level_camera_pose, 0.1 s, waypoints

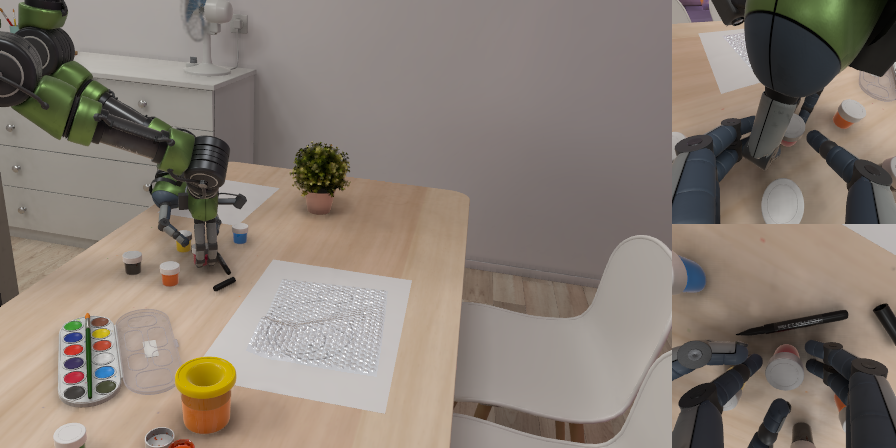R -238 544 1125, -3 100 7, 32 8 -94, 46, tips 0 -32 146, 12 31 146, -12 31 147. L -253 518 1146, 57 57 -59, -71 -1 -70, 51, tips 0 34 145, 12 -34 146, -12 -34 146. Camera 569, 2 38 92, 100 -6 0
R441636531497600507532508406046t500500500i500500500m500500500 L437630536557557441429499430051t500500500i500500500m500500500

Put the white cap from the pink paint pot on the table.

R440633531499600503521503402047m500501500 L430625547560551439429499430051i500501500
